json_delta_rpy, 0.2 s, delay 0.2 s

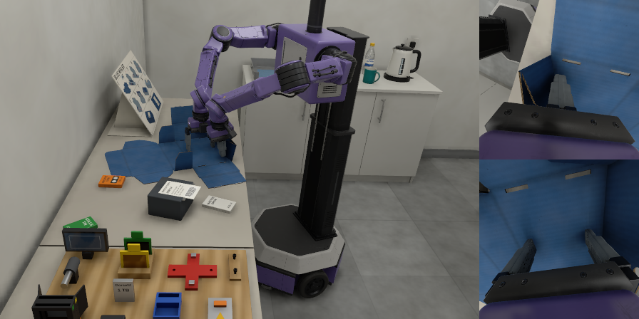R 514 7 15, 0 0 -100, -100 -5 0, 94. L 455 111 28, -15 -11 -98, 99 3 -15, 0. Base. Camera 956 1497 793, -34 -81 -47, -93 36 6

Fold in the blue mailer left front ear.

{"left": {"position": {"x": 25.3, "y": 20.6, "z": 0.0}, "rotation": {"roll": -0.7, "pitch": -1.7, "yaw": 0.9}}}
